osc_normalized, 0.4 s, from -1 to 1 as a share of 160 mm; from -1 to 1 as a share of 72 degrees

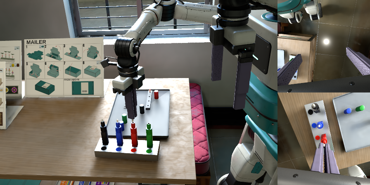R 519 -100 955, 0 0 -100, -65 -76 0, 5. L 310 207 1200, 0 0 -100, 0 100 0, 128. Base. Camera 599 831 1591, -10 -86 -51, -99 16 -7

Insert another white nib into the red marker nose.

[0.002, 0.000, -0.054, 0.000, 0.000, 0.000, 0.99, 0.000, 0.000, 0.000, 0.000, 0.000, 0.000, -1.00, 0.000, 0.000, 0.000]
